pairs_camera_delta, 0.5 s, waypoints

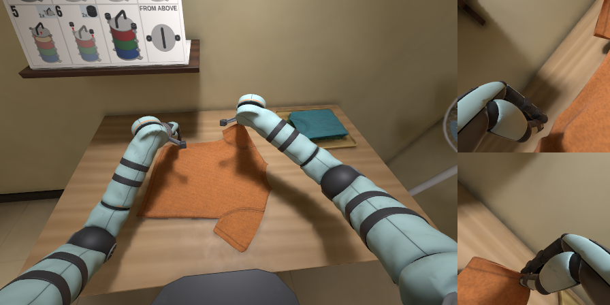R 43 -121 674, -2 45 89, -2 -89 45, 0, tips 14 33 105, 18 41 105, 4 40 106. L -195 -48 658, -2 49 87, -3 87 -49, 0, tips 11 -39 102, 20 -42 105, 2 -42 105. Base. Head -5 42. Camera 1333, 1 -63 -78

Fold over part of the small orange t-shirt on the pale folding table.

R: position x=+0 y=+17 z=-24 rotation rx=-0.6 ry=+0.0 rz=+0.0 thumb thumb_x=+0 thumb_y=+12 thumb_z=-4 index index_x=-1 index_y=-6 index_z=-3 middle middle_x=+0 middle_y=-5 middle_z=-3 | L: position x=-15 y=-12 z=+1 rotation rx=-2.2 ry=+0.0 rz=-0.1 grip=+81 thumb thumb_x=+0 thumb_y=+51 thumb_z=+1 index index_x=+0 index_y=-48 index_z=-2 middle middle_x=+1 middle_y=-47 middle_z=+1 | base forward=+0 left=+0 turn_left=+0.0 | head pan=+0.3 tilt=-0.6
